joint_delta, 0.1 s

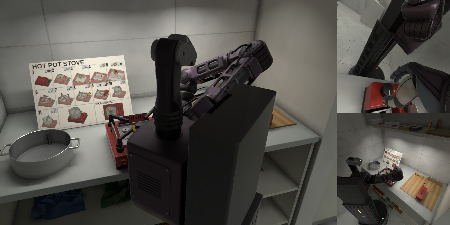R joints 33 129 -53 132 148 -74 -115, 171 -317 91, -3 2 -100, -31 95 3, 41, tips 12 12 104, 20 66 106, 6 66 105, -8 33 55, -18 33 50. Torso joints 538. Base. Camera -246 460 643, 47 -74 -47, -84 -54 1

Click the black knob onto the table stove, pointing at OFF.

R499496496501496505500499t500500500i500500500m500500500r500500500l500500500 B500500500
